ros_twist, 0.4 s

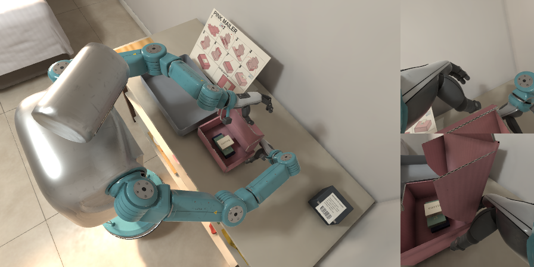R 575 -266 873, -41 34 -85, 76 64 -11, 87, tips 15 -4 125, 21 97 126, 4 97 125. L 581 -216 1114, 39 -50 -77, -88 4 -47, 62, tips 15 -8 124, 22 -86 126, 4 -85 126. Base. Camera 114 -394 1767, 32 32 -89, 81 -57 9

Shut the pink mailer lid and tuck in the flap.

right_twist: {linear: {x: 0.000, y: 0.000, z: 0.000}, angular: {x: 0.00, y: 0.00, z: 0.00}}
right_gripper: {position: 0.086}
right_thumb: {thumb_x: 0.000, thumb_y: 0.000, thumb_z: 0.000}
right_index: {index_x: 0.000, index_y: 0.000, index_z: 0.000}
right_middle: {middle_x: 0.000, middle_y: 0.000, middle_z: 0.000}
left_twist: {linear: {x: -0.015, y: 0.003, z: -0.044}, angular: {x: 0.00, y: 0.00, z: 0.02}}
left_gripper: {position: 0.062}
left_thumb: {thumb_x: 0.000, thumb_y: 0.000, thumb_z: 0.000}
left_index: {index_x: 0.000, index_y: 0.000, index_z: 0.000}
left_middle: {middle_x: 0.000, middle_y: 0.000, middle_z: 0.000}
cmd_vel: {linear: {x: 0.000, y: 0.000}, angular: {z: 0.000}}
